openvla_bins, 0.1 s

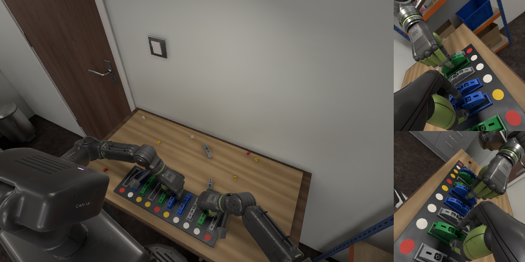R 32 311 818, -3 63 78, -87 -40 29, 4, tips 16 33 124, 17 59 125, 7 45 62, -10 43 56, -22 41 51. L -90 263 862, 4 69 72, -90 -28 33, 4, tips 15 -32 124, 17 -58 126, 7 -45 63, -10 -43 56, -22 -42 51. Base. Camera 883, -1 -67 -74

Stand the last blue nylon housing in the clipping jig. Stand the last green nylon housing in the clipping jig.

128 129 130 128 128 127 0 128 128 128 128 128 128 128 128 128 128 128 128 128 128 128 128 129 129 128 128 128 0 128 128 128 128 128 128 128 128 128 128 128 128 128 128 128 128 128 128
